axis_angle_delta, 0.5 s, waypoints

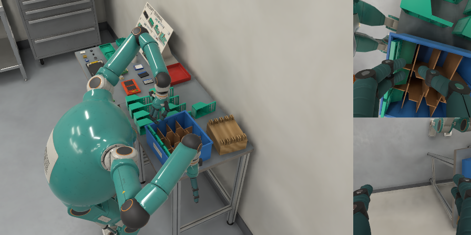R 299 -381 1042, -1 0 -100, 0 100 0, 126, tips 0 -75 146, 12 74 147, -12 74 147. L 323 80 958, -12 -4 -99, 93 36 -12, 19, tips 0 18 145, 12 -18 147, -12 -18 146. Base. Camera -25 -1134 2201, 24 67 -70, 94 -34 0

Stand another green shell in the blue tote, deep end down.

right position: 0.0 0.0 0.0
left position: 13.4 5.0 -0.2; rotation: 0.06 -0.06 1.00 30.2; gripper: 2.0; thumb: 0.0 0.1 0.1; index: 0.0 0.0 0.0; middle: 0.0 0.0 0.0
base: 0.0 0.0 0.0
